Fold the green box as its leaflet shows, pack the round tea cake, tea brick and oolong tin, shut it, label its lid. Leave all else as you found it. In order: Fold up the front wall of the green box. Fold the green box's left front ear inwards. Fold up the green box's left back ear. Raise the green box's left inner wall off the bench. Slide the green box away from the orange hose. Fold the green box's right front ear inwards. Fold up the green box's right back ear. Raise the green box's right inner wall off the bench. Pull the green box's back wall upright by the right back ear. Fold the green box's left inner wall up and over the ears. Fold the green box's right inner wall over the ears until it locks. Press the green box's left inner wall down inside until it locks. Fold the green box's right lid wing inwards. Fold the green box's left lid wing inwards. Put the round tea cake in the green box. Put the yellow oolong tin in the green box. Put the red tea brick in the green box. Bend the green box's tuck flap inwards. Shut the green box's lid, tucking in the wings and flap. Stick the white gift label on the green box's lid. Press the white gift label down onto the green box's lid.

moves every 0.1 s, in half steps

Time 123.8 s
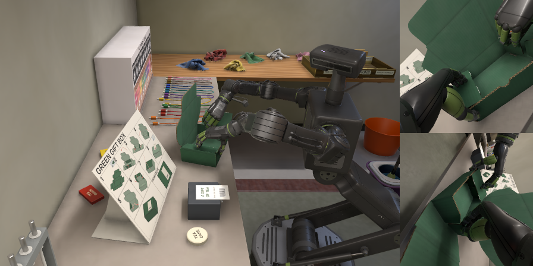C529 R518688597452587510479499402000t516540624i522553626m503553626r489539618l472549610e598666662 L516685544475596509589526464079t518502624i521409626m505408625r489410621l473411609e554615460

hold
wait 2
L494516491499494494500
Rt500512495i499490496m501493496r498510505 L492516490499490494500
R498516499t500504499i499497499m501498499r499504502 L491518487499488494500
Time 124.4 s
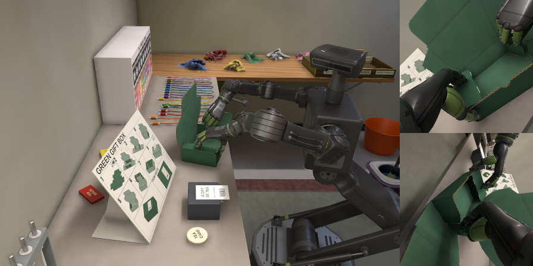C529 R518688597452587510479499402000t516540624i522553626m503553626r489539618l472549610e598666662 L516685544475596509590527466079t517502624i521409626m505407625r490410621l473411609e554615461

R497514498t500499500i500501500m500501500r500501500l500501500 L492520486500488493500
R498512496t500497500i500504500m500503500r499504501l500504500 L492520486500490493500
R498506496t500495500i501508501m499505500l499505500
R500476496t500483499i500516499m500517499r498530505l498522501
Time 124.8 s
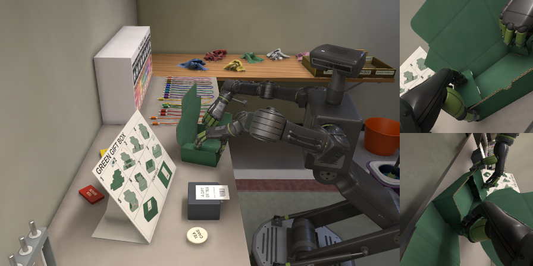C529 R518689596453588510478500402002t515537624i522555626m503555626r489539616l472551610e597665661 L515685544474596508591527469079t517503624i521409626m506407624r490409620l473411609e553615462

R504446493t500476500i499525498m500524499r497544504l499525501e492466502
R505430492498502496500t500481500i499520498m501522498r500544502l501524500e488460500
R509430489494504494500i499511498m502518497r501540499l502513499
R510438488489512488500m503509497r503531498l502507498
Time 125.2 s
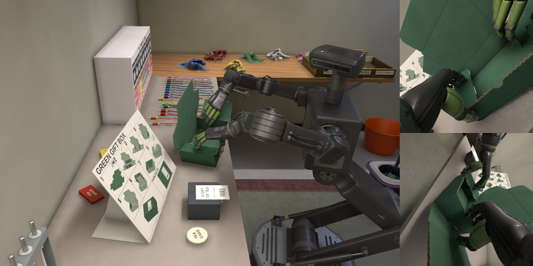C529 R519675596456589510475498403055t515515624i521586625m503586625r488571618l472579610e595659661 L514685542474596507592527472081t513503624i520408625m503406624r488413621l473411609e554615461

R510448488484520485500t500499500i500497499m503503497r503527498l501503499
R507460488480522483500i499493500r502522499
R506468490478522482500t500509500i500496501m500500501r499510504l500504500 Lt504495501
R506472494478524482500t501514498i499493501m499496502r499503505 Li503503501
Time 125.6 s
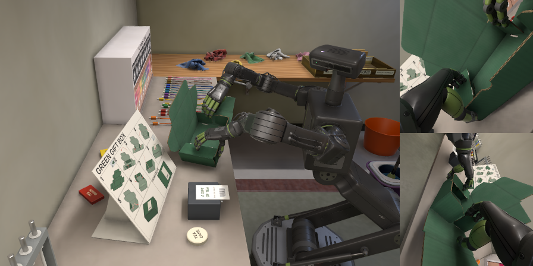C529 R521667594469595504457490410059t515516624i521587625m506593623r489583617l473582609e594655660 L514685541473596508592528472082t511503623i518407625m503405624r488413621l473411609e554615461

R506474502477524483500t501518497i500491500m499493502r499501504 Lt504494501
R506478513476526485500t501508498m499493501r499499502
R507486523478526486500t500501500i500495500m499495501r499496500l500498500 Lt502492501i500503500
R508492531478526486500t499483502i500500501m499492500r500496500l500497500 Lm499504501
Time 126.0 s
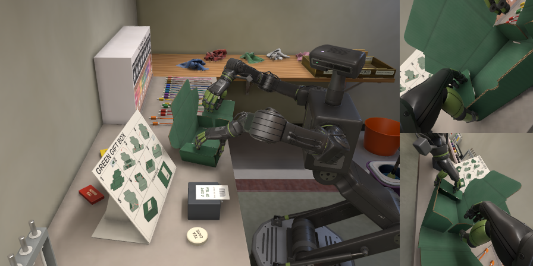C529 R524662597480598493439482423037t516530622i521578625m504586625r487583622l473585609e596654662 L515685543474596508592527471081t513503624i521408626m505405624r488413621l473411609e553615461

R509496541477526488500t499484502m500493500
R512500552477528488500i500501500 Lt502493501
R513500558476528489500r500499500 Lt502494501i500502500
R513500558476526489500 Lm499503501
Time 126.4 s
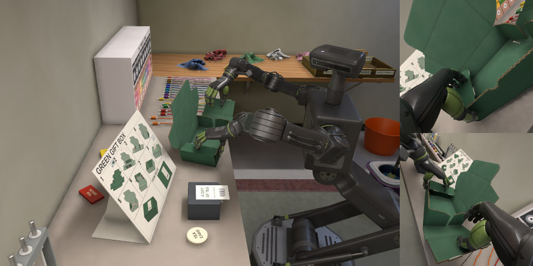C529 R526662606485597481424476439049t515515624i521579626m504580625r488580621l473582609e606657668 L515685543474596507592527471081t513503624i521408625m505405624r488413621l473411609e553615461

R514500556476526489500 Lt502495501i500501500
R512500555476528489500e559498523
R512500555476528489500
R512500555478528491500 Lt502495501
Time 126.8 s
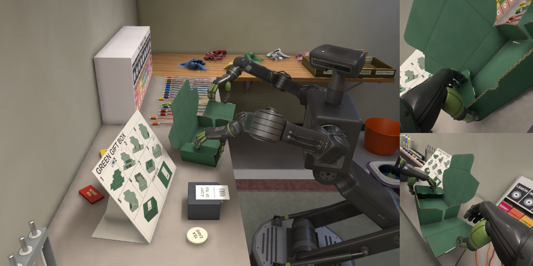C529 R530662619487592463411473464049t515515624i521579625m504579625r488580621l473582609e619657673 L515685543474596507592527471081t513503624i521409625m505405624r488413621l473411609e553615461

R512500552478528491500
R513502551476526489500
R511506550476524489500
R508524540471520493500 Lt502494501
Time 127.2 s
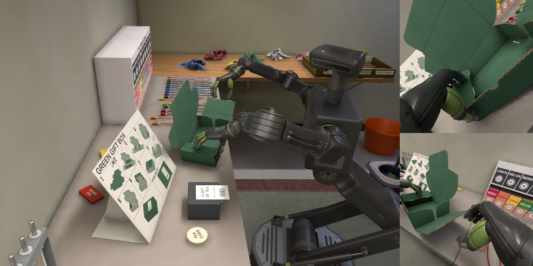C529 R533662631485585450404476488049t515515624i521579625m504579625r488580621l473582609e630657676 L515685543474596507592527471081t513503624i521408625m505405624r488413621l473411609e553615461

R504546527468514499500
R501568513466506505500
R497574501469502508500
R496550500480502506500 Lt502494501
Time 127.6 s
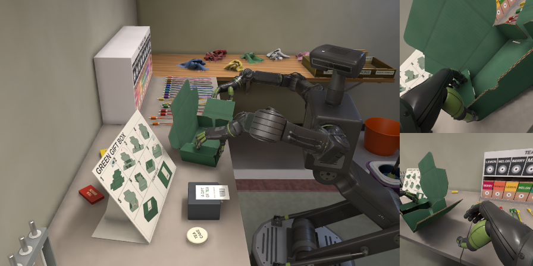C529 R534674633480569431404472500049t515515624i521579625m504579625r488580621l473582609e640660676 L515685543474596507592527471081t513503624i521408625m505405624r488413621l473411609e553615461

R496516500
hold
hold
hold
hold
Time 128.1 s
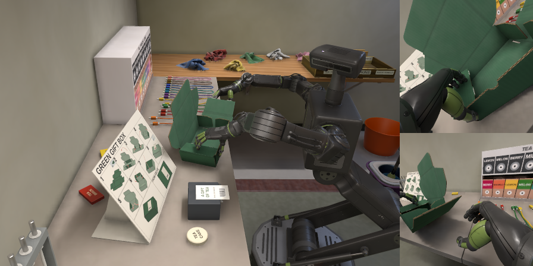C529 R534676634479567429404471502049t515515624i521579625m504579625r488580621l472582609e641660676 L515685543474596507592527471081t513503624i521408625m505405624r488413621l473411609e553615461

R495502497
hold
hold
hold
R505504503499506494500 L498518499497498493500
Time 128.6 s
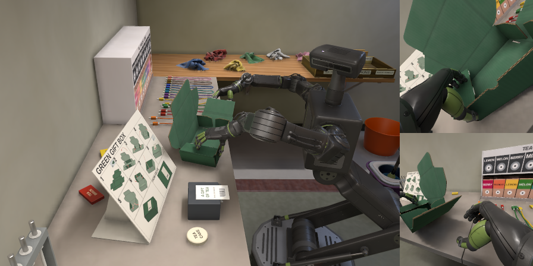C529 R533677633479567429404471502049t515515624i521579625m504579625r488580621l472582609e640661676 L515685543474596507592527471081t513503624i521408625m505405624r488413621l473411609e553615461

R515510507496512491500 L501520503
R517514511496514488500 L501520506496498495500
R516514508496514488500 L501522506494500494500
R514518509498514489500 L500522504495500492500t502493501i500502500m499504501
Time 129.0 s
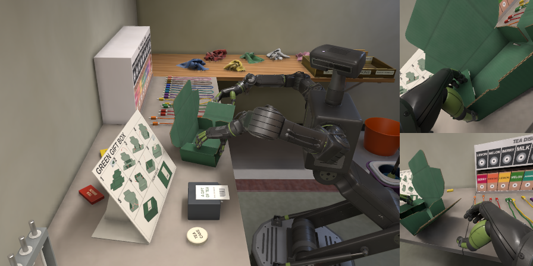C529 R537679635477567429403479512049t515515624i521579625m504579625r488580621l472582609e646657677 L515686545472596504591528470081t513503624i521409625m505405624r488412621l473411609e552614465

R512526507498512489500 L500522504497498493500
R507532504 L500522504497498493500
R499534502499504497500 L500522504495498492500t503494501
R497524498 L498522506495498492500
